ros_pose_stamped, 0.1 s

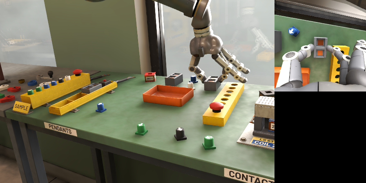R 897 1 42, 27 4 -96, 44 -89 9, 38, tips 0 -31 175, 30 117 164, 0 30 177, -30 117 164. Base. Camera 97 -714 371, 51 79 -32, 82 -57 -10
pose: {position: {x: 0.8967, y: 0.0008, z: 0.0418}, orientation: {x: 0.964, y: 0.230, z: 0.137, w: 0.013}}
gripper: {position: 0.0381}
thumb: {thumb_x: 0.0000, thumb_y: -0.0315, thumb_z: 0.1753}
index: {index_x: 0.0303, index_y: 0.1169, index_z: 0.1637}
middle: {middle_x: 0.0000, middle_y: 0.0299, middle_z: 0.1770}
ring: {ring_x: -0.0303, ring_y: 0.1169, ring_z: 0.1637}
base: {forward: 0.0000, left: 0.0000, turn_left: 0.000}

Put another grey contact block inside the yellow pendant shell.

pose: {position: {x: 0.8968, y: 0.0008, z: 0.0496}, orientation: {x: 0.964, y: 0.230, z: 0.137, w: 0.013}}
gripper: {position: 0.0231}
thumb: {thumb_x: 0.0000, thumb_y: -0.0122, thumb_z: 0.1689}
index: {index_x: 0.0303, index_y: 0.1111, index_z: 0.1681}
middle: {middle_x: 0.0000, middle_y: -0.0003, middle_z: 0.1660}
ring: {ring_x: -0.0303, ring_y: 0.1110, ring_z: 0.1681}
base: {forward: -0.0002, left: 0.0000, turn_left: 0.000}
